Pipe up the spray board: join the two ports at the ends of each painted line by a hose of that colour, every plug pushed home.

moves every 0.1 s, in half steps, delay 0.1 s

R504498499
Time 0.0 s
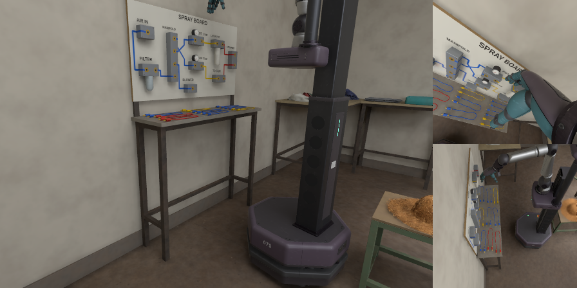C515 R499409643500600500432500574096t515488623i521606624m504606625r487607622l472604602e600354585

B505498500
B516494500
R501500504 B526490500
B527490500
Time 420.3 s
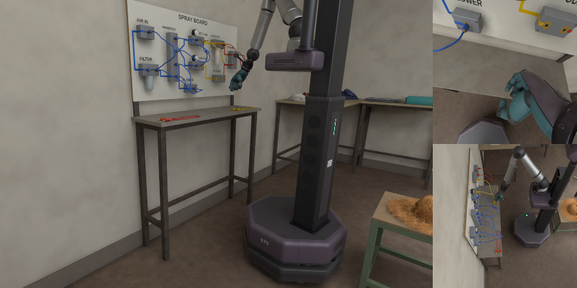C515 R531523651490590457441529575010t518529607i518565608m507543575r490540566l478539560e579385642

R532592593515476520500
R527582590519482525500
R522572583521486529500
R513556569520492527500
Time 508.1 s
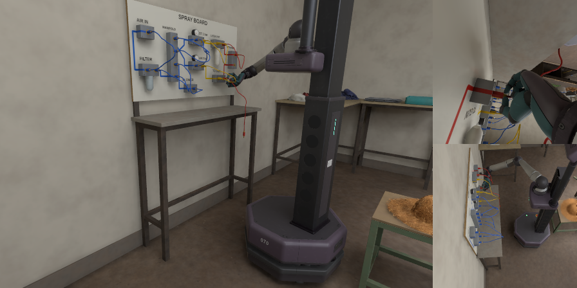C515 R518503702413475458492592462004t515533605i518561607m506543571r490541561l479540557e615448670

R510500505t505491502i499503500r500500503l500500502
R517504507t501499500
R530506509t499503499
R540508512i500499500r500500502
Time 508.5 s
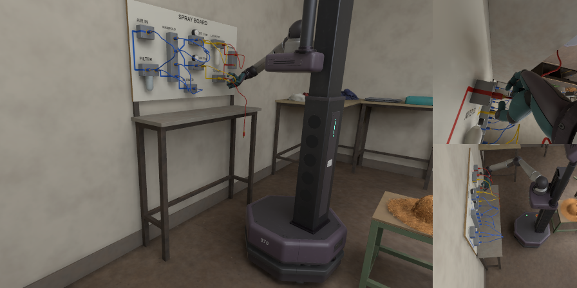C515 R519503703413475458492592462016t519524607i517568607m506543575r490540564l478539559e615449670

R549510502495504498500
R555512487487508494500
R565516467477514489500
R575522453467520484500
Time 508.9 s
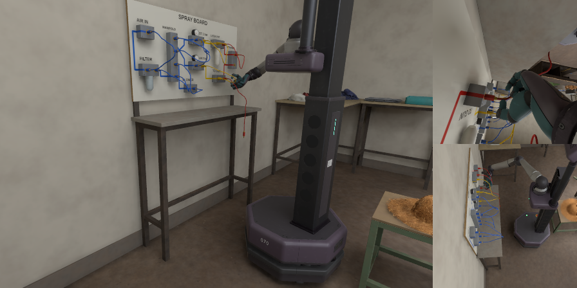C515 R527505704411475461492591459013t518527606i517567607m507543575r490540566l478539559e619449669

R585534441462524481500
R594544434459526480500e596486467
R596556429459526480500e596494461
R595564427457526481500
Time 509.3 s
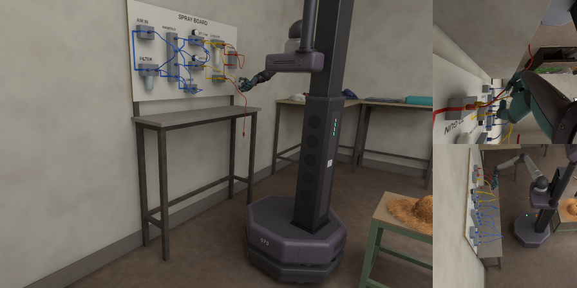C515 R540511696405478478494582442013t518527606i517567607m507543575r490540566l478539559e633445665

R589570427457524481500
R585576428457524481500
R581580428459524480500
R576586432459526480500e552524467
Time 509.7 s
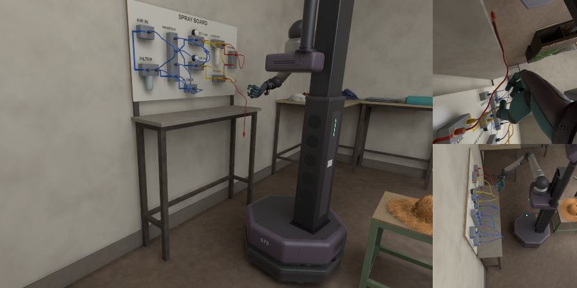C515 R553521687402484494493569428013t518527606i517567607m507543575r490540566l478539559e646446659

R572592433459526480500e550532466
R565598436459526480500
R558606440459526480500
R548610443457526481500
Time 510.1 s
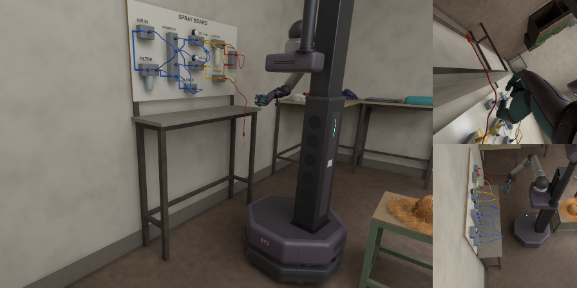C515 R565538677401496512488550414013t518527606i517567607m507543575r490540566l478539559e654451654

R538618451457526479500
R527622457457526479500e498574488
R511626464459526480500
R494628477459526480500
